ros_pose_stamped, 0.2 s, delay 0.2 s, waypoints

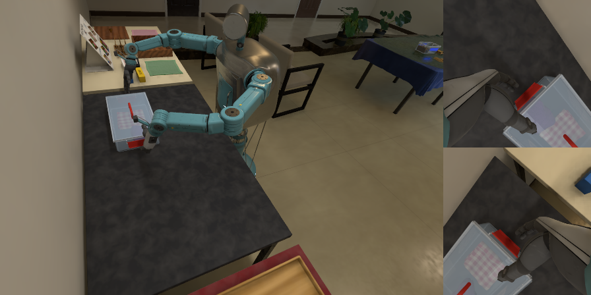R 656 -269 108, 13 88 -46, 18 -47 -86, 88, tips 15 -5 124, 24 99 126, 6 99 125. L 647 200 110, 17 -88 -45, -18 -48 86, 88, tips 15 4 125, 24 -99 125, 6 -98 125. Base. Camera 702 1036 850, -36 -62 -69, -91 39 12
right_pose: {position: {x: 0.6561, y: -0.2686, z: 0.1083}, orientation: {x: -0.852, y: -0.045, z: -0.103, w: 0.511}}
right_gripper: {position: 0.0884}
right_thumb: {thumb_x: 0.0148, thumb_y: -0.0047, thumb_z: 0.1241}
right_index: {index_x: 0.0243, index_y: 0.0988, index_z: 0.1255}
right_middle: {middle_x: 0.0064, middle_y: 0.0986, middle_z: 0.1254}
left_pose: {position: {x: 0.6469, y: 0.1996, z: 0.1102}, orientation: {x: 0.852, y: -0.033, z: 0.118, w: 0.509}}
left_gripper: {position: 0.0881}
left_thumb: {thumb_x: 0.0152, thumb_y: 0.0045, thumb_z: 0.1246}
left_index: {index_x: 0.0235, index_y: -0.0989, index_z: 0.1252}
left_middle: {middle_x: 0.0060, middle_y: -0.0983, middle_z: 0.1254}
base: {forward: 0.0000, left: 0.0000, turn_left: 0.000}

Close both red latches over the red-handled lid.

right_pose: {position: {x: 0.6552, y: -0.2447, z: 0.0648}, orientation: {x: -0.855, y: -0.060, z: -0.104, w: 0.504}}
right_gripper: {position: 0.0882}
right_thumb: {thumb_x: 0.0148, thumb_y: -0.0046, thumb_z: 0.1242}
right_index: {index_x: 0.0242, index_y: 0.0988, index_z: 0.1256}
right_middle: {middle_x: 0.0064, middle_y: 0.0982, middle_z: 0.1253}
left_pose: {position: {x: 0.6476, y: 0.1750, z: 0.0670}, orientation: {x: 0.855, y: -0.046, z: 0.118, w: 0.502}}
left_gripper: {position: 0.0885}
left_thumb: {thumb_x: 0.0151, thumb_y: 0.0049, thumb_z: 0.1237}
left_index: {index_x: 0.0235, index_y: -0.0990, index_z: 0.1251}
left_middle: {middle_x: 0.0060, middle_y: -0.0981, middle_z: 0.1255}
base: {forward: 0.0001, left: 0.0000, turn_left: 0.000}
